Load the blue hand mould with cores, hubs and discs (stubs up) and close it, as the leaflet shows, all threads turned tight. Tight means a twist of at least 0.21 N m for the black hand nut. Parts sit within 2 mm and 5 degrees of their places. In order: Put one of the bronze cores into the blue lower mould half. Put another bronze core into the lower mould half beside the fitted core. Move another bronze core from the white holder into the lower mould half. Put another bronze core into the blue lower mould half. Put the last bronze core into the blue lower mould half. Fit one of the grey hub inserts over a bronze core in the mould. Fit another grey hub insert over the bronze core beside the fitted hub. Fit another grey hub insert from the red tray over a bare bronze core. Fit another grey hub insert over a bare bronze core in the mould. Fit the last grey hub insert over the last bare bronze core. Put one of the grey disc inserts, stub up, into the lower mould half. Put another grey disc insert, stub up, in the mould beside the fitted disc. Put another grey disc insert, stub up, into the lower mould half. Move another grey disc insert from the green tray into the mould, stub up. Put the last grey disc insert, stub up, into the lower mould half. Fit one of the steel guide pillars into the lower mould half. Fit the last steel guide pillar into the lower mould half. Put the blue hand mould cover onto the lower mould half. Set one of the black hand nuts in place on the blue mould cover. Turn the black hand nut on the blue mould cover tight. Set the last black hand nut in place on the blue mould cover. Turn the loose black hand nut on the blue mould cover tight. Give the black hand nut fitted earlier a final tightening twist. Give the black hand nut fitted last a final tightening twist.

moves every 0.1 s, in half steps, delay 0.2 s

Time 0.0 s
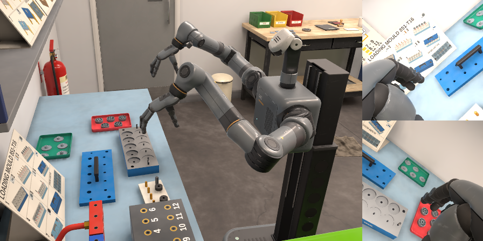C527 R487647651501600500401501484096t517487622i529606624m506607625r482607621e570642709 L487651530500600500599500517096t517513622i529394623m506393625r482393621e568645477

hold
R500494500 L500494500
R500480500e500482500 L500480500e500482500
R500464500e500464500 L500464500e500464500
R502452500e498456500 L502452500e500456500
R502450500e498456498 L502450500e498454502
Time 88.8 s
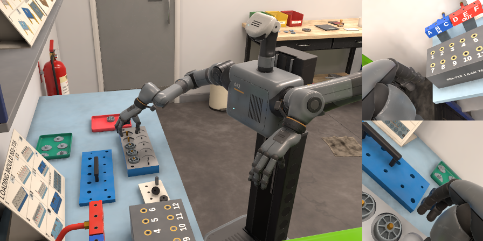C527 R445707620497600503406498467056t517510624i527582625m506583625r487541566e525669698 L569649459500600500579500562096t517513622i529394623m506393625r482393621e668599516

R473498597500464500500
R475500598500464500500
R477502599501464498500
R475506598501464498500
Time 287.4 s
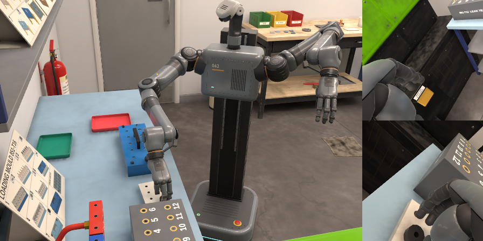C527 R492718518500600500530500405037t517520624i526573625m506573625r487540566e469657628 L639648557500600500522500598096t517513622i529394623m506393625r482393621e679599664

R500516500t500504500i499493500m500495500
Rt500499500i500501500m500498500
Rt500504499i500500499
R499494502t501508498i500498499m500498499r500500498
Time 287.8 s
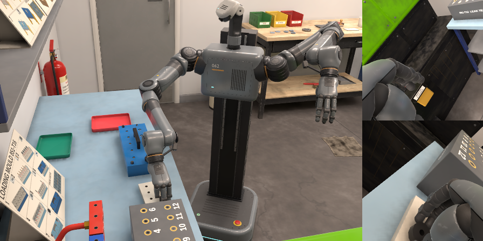C527 R492722517501600500530499405026t517524624i525565625m506567624r487540566e471659628 L639648557500600500522500598096t517513622i529394623m506393625r482393621e679599664

R500480500t501512498i500495499m500497499r500500497
R499466502t500508498i500496499
R501456509t500509499i500494499m500495499r500500497e480474507
R504442523m500495498r500500497
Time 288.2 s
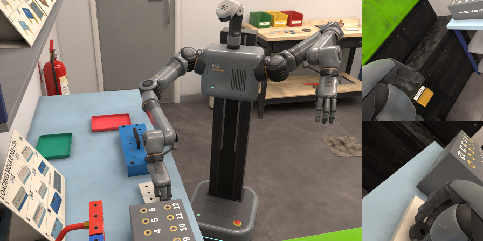C527 R492721518501600500530499405025t517525623i525566625m506567625r487540565e470659628 L639648556500600500522500598096t517513622i529394623m506393625r482393621e679599664

R505432536t501509498
R506432541t501510498r500500497
R505440538
R504458527r500501497
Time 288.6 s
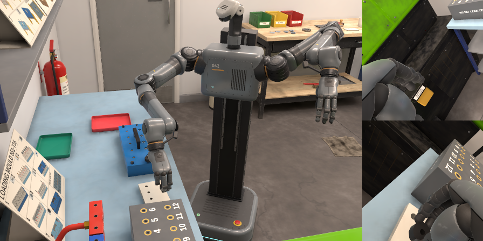C527 R492709522500600499530499405024t517525624i525565625m506566624r487540561e463653632 L639649557500600500522500598096t517513622i529394623m506393625r482393621e679599664

R502476516
R502490507
R499496502r500501498
hold
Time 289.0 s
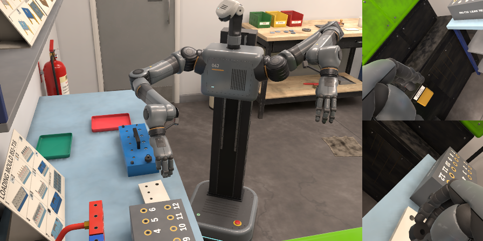C527 R493699528500600499530499405024t517525624i525565625m506566624r487541558e458649637 L639648557500600500522500598096t517513622i529394623m506393625r482393621e679599664

hold
B496500498
B486500492
B471500482
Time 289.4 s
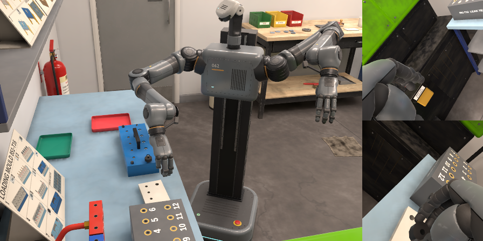C527 R493699529500600500530500405024t517525624i525565625m506566624r487542556e457649638 L639648557500600500522500598096t517513622i529394623m506393625r482393621e679599664

B458501472
R500490513 B449502466
L499494510 B444502465
B444502468
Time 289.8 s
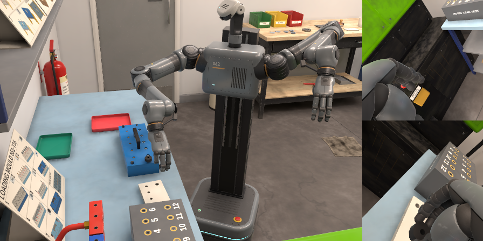C527 R490699542501600500526500403024t517525624i525565625m506566624r487542556e459649654 L636649563500600501526499597096t517513622i529394623m506393625r482393621e681599670

B449501471
B458501476
B471501483
R499504496 L499502496 B486500492
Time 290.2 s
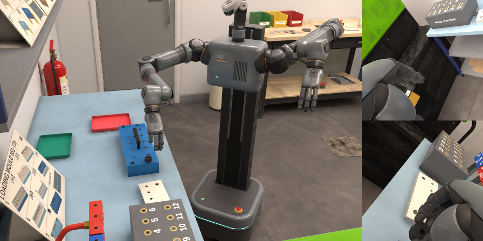C527 R483698576500600499515499401024t517525624i525565625m506566624r487542556e464649689 L631648582500600500536500593096t517513622i529394623m506393625r482393621e687599681

L498504491
hold
hold
hold
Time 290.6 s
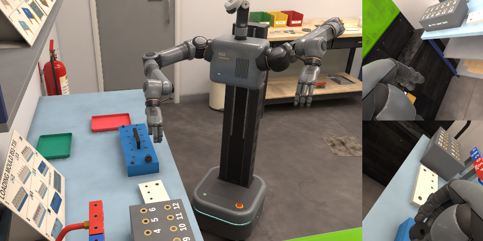C527 R482698587500600499512499401024t517525624i525565625m506566624r487542556e467649700 L630648588500600500539500592096t517513622i529394623m506393625r482393621e689599685

hold
hold
Rt502510498r500501500
hold
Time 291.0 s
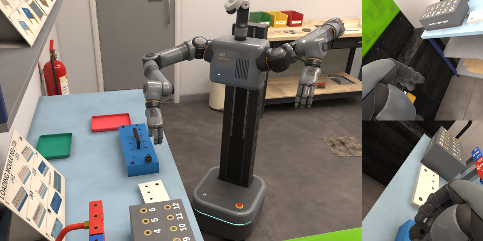C527 R482698586500600499512499401024t517525624i525565625m506566624r487542556e467649699 L631648587500600500539500592096t517513622i529394623m506393625r482393621e689599685

hold
hold
R502498502
R503502505500498500500
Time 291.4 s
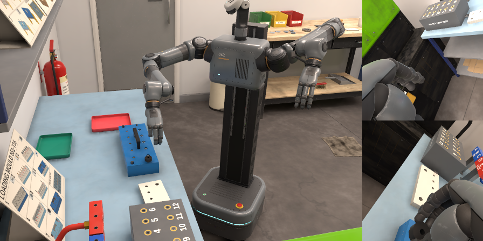C527 R482699585500600500512500401024t517525624i525565625m506566624r486543556e467649699 L630649587500600500539500592096t517513622i529394623m506393625r482393621e689599685

R508506512500494500500e499518508
R510508520500490500500e499536516
R511510529500486500500e500544522
R507508536500484500500e501548527
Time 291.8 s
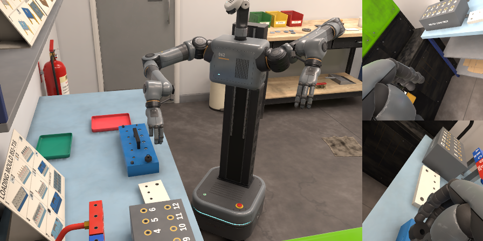C527 R483699587500600499514499401024t517525624i525565625m506566624r486543556e466651700 L631649587500600500539500592096t517513622i529394623m506393625r482393621e689599685

R502508545502484500500e504556533
R490508553502484500500e507562540
R476508563500482500500e510564547
R464508573500482500500e512562553
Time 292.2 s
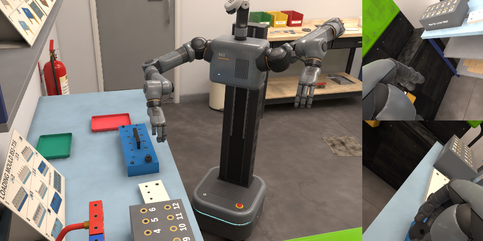C527 R484701595500600500525499403024t517525624i525565625m506566624r486543556e467662707 L630648587500600500539500592096t517513622i529394623m506393625r482393621e689599685

R452508582502486500500e514558558
R440510590502488500500e517554560
R435512596502490500500e521550563
R432514601502492500500e523544561
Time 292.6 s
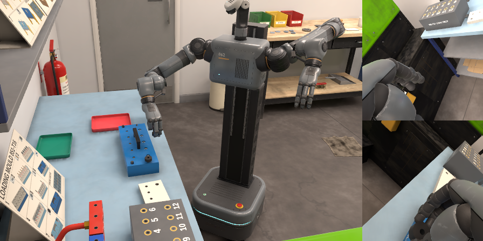C527 R477702610500600499537499407024t517525624i525565625m506566624r486543556e469675719 L630648587500600500539500592096t517513622i529394623m506393625r482393621e689599685

R434514602502494500500e521538559
R441514599502496500500e520530555
R448512590502496498500e520524546
R457508577e517518538
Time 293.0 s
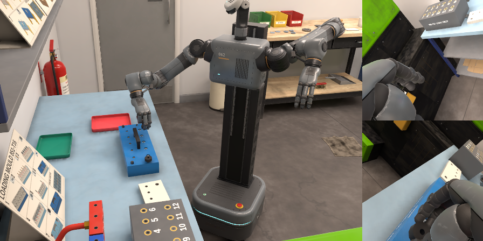C527 R462705632500600499542499409024t517525624i525565625m506566624r486543556e474686733 L630649587500600500539500592096t517513622i529394623m506393625r482393621e689599685

R468508561502498500500e515512529
R480506543e510506520
R489502524t500510498e504502511
hold
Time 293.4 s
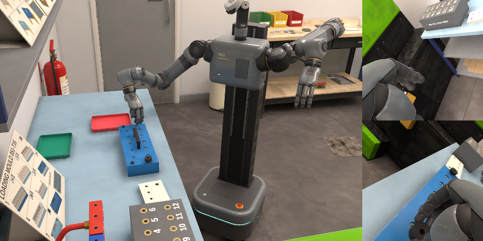C527 R452707650500600499544499410024t517525624i525565625m506566624r486543556e478690742 L630648587500600500539500592096t517513622i529394623m506393625r482393621e689599685

R500500500
hold
hold
hold
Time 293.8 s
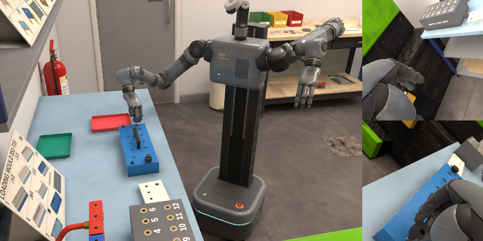C527 R450708653500600500544500410024t517525624i525565625m506566624r486543556e479691744 L630648587500600500539500592096t517513622i529394623m506393625r482393621e689599685

R502504500
R502506500
R502508500
R500508500
R500508502
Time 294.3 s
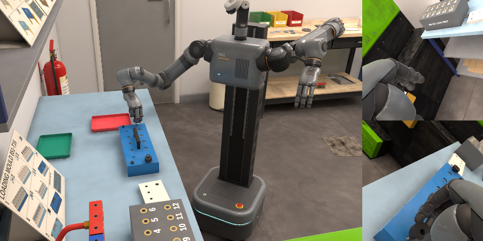C527 R451708653500600500544500410024t517525624i525565625m506566624r486543556e479691744 L630648587500600500539500592096t517513622i529394623m506393625r482393621e689599685

R502506502
R502506500
R500508498
R500510500
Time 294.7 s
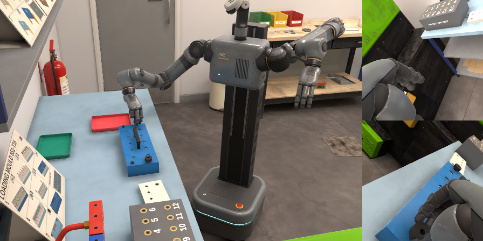C527 R451710654500600500544500410024t517525624i525565625m506566624r486543556e480691745 L630648587500600500539500592096t517513622i529394623m506393625r482393621e689599685

R500510500
hold
R500500500
hold
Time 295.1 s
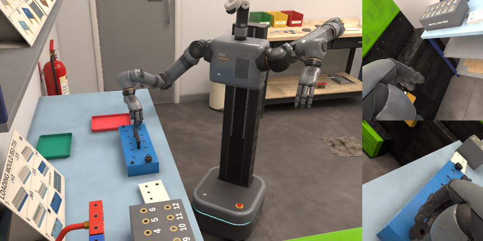C527 R451712654500600500544500410024t517525624i525565625m506566624r486543556e480692745 L630648587500600500539500592096t517513622i529394623m506393625r482393621e689599685

hold
hold
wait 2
R498502498500510500500t501512497i500494498
R498504498500524498500t501513497m500495499
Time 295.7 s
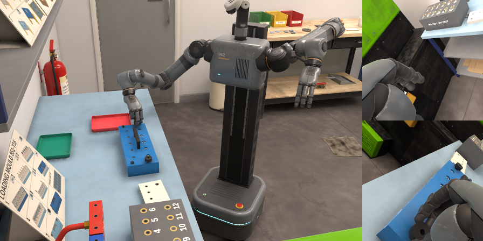C527 R451712654500600500544500410024t517525624i525565625m506566624r486543556e480692745 L631648587500600500539500592096t517513622i529394623m506393625r482393621e689599685

R498506498500556498500i500494498
R498506498502586500500
R498504498502598500500e552538516
R498506500500600500500
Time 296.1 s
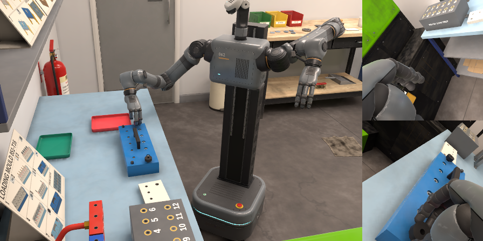C527 R451712653501600500523500403024t517525624i525564624m506566624r486543556e483694747 L631648587500600500539500592096t517513622i529394623m506393625r482393621e689599685

R498506500500602502500
R498506500500602502500
R498506500500602500500
R498506500500602500500
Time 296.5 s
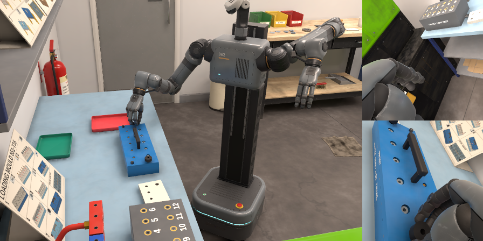C527 R450712653501600501451501413024t516525624i525565624m506566624r486543556e493702748 L631648587500600500539500592096t517513622i529394623m506393625r482393621e689599685

R500504500500602500500
R500504500502594500500
R500504500502560500500
hold
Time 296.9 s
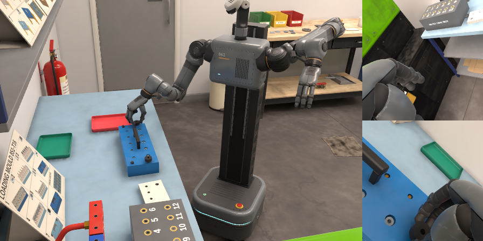C527 R450712653501600499404501472024t516525623i525565624m506566624r486543556e501706734 L631648587500600500539500592096t517513622i529394623m506393625r482393621e689599685

Rt503513497m500494498
hold
Rt502509498i500495499m500496499
R502504500500498500500t500503500i500498500m500499500
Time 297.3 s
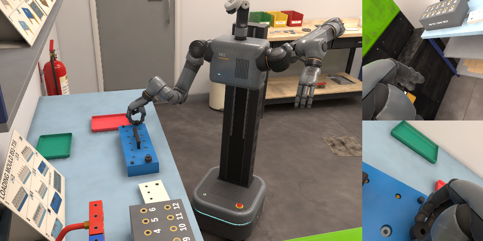C527 R450712653500600500400500498024t516525623i525565624m506566625r486543556e502706727 L631648587500600500539500592096t517513622i529394623m506393625r482393621e689599685

R502502500500494500500t499499500i500501500m500501500
R502502502500488498500t499499500i500501500m500501500
R502504502500480498500t499498500i500501500m500502500
R500502500502448500500t500497500i500502500m500502500
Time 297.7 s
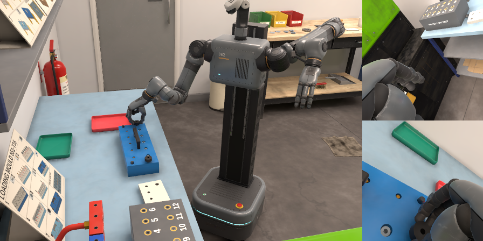C527 R450712653500600500400500496026t517525624i525566625m506567625r486543556e502706728 L631648587500600500539500592096t517513622i529394623m506393625r482393621e689599685

R500500500502416500500m500502500
R502500502500404500500
R500500502498400500500i500502500m500501500r500499503
R500500500498400500500t500501500r500499505
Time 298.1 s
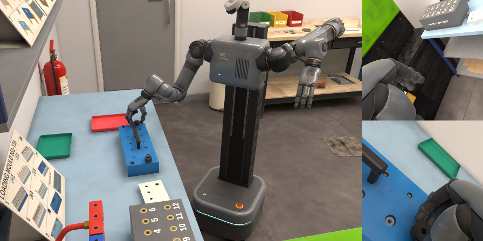C527 R450713653501600501409501458031t516522624i525569625m506570625r486543556e500706737 L631649587500600500539500592096t517513622i529394623m506393625r482393621e689599685

R500498500498400500500r500499505
R498498500500400498500t501501500r500499505
R498498502500400498500r500499505
R498498502498400498500r500499504
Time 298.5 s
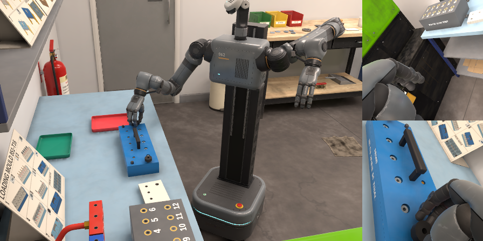C527 R451713653500600501463501407032t516522624i526571625m506571625r487542561e493701749 L630648587500600500539500592096t517513622i529394623m506393625r482393621e689599685

R498498500498400498500r500499503
R498498500498400500500e450460450
R498498500500400500500
R500498498500400498500e450444440
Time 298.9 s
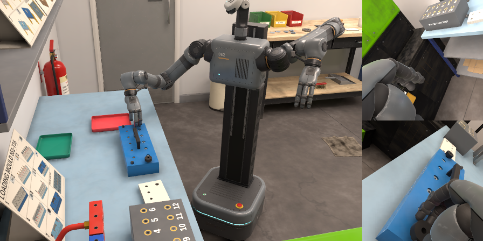C527 R451713653500600501537501407032t517522624i526571625m506571625r487541566e480691747 L630648587500600500539500592096t517513622i529394623m506393625r482393621e689599685

R500496498500400498500e441418448
R498496500500402500500e440402450
R496496501500410500500t499501500e455408449
R498498502500444500500
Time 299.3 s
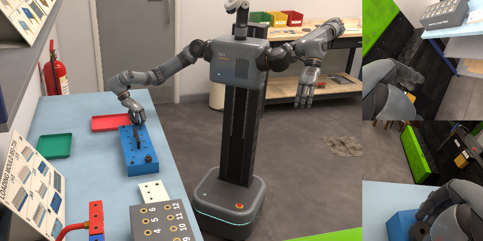C527 R451713653501600500591500460033t517521624i526571625m506571625r487540566e469678734 L630648587500600500539500592096t517513622i529394623m506393625r482393621e689599685

hold
R500500502500498500500
hold
Rt500503500i500497500m500497500
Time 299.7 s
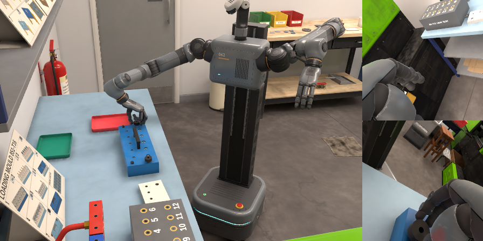C527 R450713653500600500600500502032t516522624i526571625m506571625r487540566e463667727 L631649587500600500539500592096t517513622i529394623m506393625r482393621e689599685

R500500502500502500500t500506500i499494500m500495500e496490509
R499498506500504500500m500495500e493484515
R497496506500506500500t501500500i500499500m500494500e493484513
R497498504500508500500t501504499i500497499m500497499e494488509
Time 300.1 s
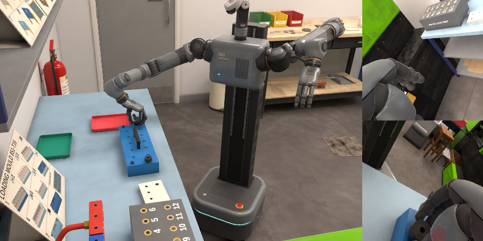C527 R450713654501600500600499502028t516524624i525568625m506568625r487540566e463666728 L630648587500600500539500592096t517513622i529394623m506393625r482393621e689599685

R498500502500512500500t502510497i500495498m500495497r500500498e497494514
R498500502500524500500t501514496i499493498m500493496r500500497
R498500502500554500500
R500500500498582502500m500492497r500500497e505508580
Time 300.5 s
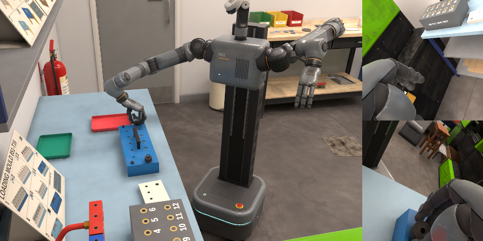C527 R450712654501600500600499495025t516526624i525567625m506568625r487540566e462663730 L631649587500600500539500592096t517513622i529394623m506393625r482393621e689599685

R500498502498596502500i499493498r500500497
R498498502498596500500
R498498500498572500500r500500497
R498498500498546500500
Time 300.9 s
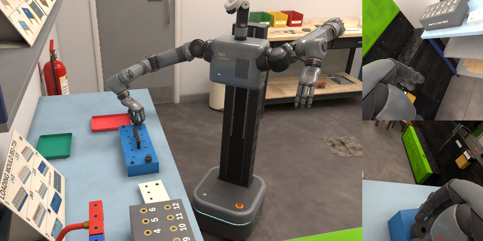C527 R450712654500600500583500444024t516527623i525567625m506568625r487540562e463664745 L631648587500600500539500592096t517513622i529394623m506393625r482393621e689599685

R498498500498536500500
R498498500500534500500r500501498
R498498500500534500500
R496498499500538500500
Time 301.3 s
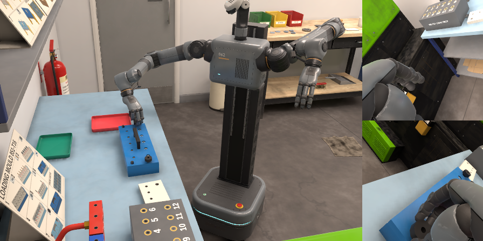C527 R450712654501600500552500415024t516527623i525567624m506568625r487540559e464662756 L631648587500600500539500592096t517513622i529394623m506393625r482393621e689599685

R496500501500558502500r500501499
R496500499500578502500
R498500500498588500500e515510527
R498500500498592500500
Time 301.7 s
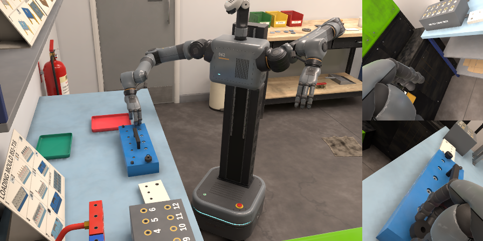C527 R450713654501600501521501402024t517527623i525568625m506568625r487541558e466659763 L631648587500600500539500592096t517513622i529394623m506393625r482393621e689599685

R498500500500596502500
R496500501500600502500
R496500501498600502500
R496500501500600500500
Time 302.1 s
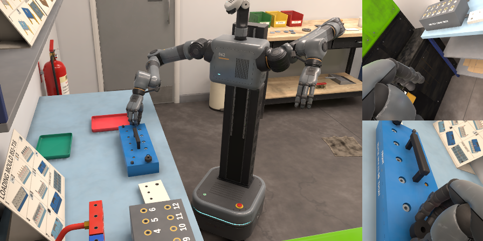C527 R451712654501600501454501411024t517527623i525568624m506568625r487542557e469666765 L631648587500600500539500592096t517513622i529394623m506393625r482393621e689599685

R496500501500600500500e501546419
R496500501500598500500
R497500504502568500500
R497498504502528500500
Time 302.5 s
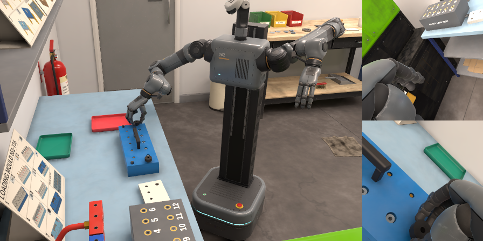C527 R450713653501600499405501468024t517527623i525567624m506567624r487542557e471678752 L631649587500600500539500592096t517513622i529394623m506393625r482393621e689599685

hold
hold
R500500502500500500500
hold
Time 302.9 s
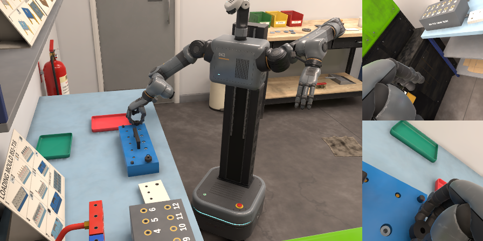C527 R450712653501600500400501498024t517526623i525567624m506567624r487542557e472683743 L631649587500600500539500592096t517513622i529394623m506393625r482393621e689599685

hold
hold
Rt499512497m500494498r500501499
R500500502500500500500
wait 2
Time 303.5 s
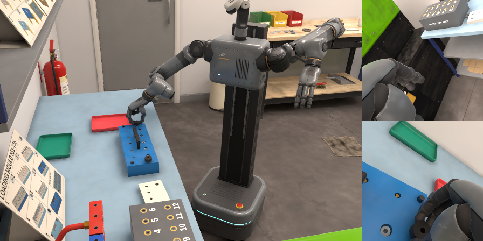C527 R450713653500600499400500499024t517526623i525566624m506567624r486543557e472683743 L630649587500600500539500592096t517513622i529394623m506393625r482393621e689599685

hold
R499500504500496500500t500507499i500496500m500496499
R497500506502492500500t500501500i500499500m500499500
R497500506502486500500t500499500i500501500m500501500
R497500504502478500500t499499500i500502500m500502500
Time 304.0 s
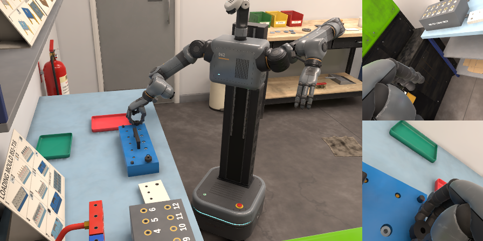C527 R450712653500600499400500498025t517526623i525567625m506567625r486543556e472683743 L630649587500600500539500592096t517513622i529394623m506393625r482393621e689599685

R499500504500446498500t499499500i500502500m500503500
R500500502500414498500i500502500
R502500502500400500500
R502500500500398500500e490432575
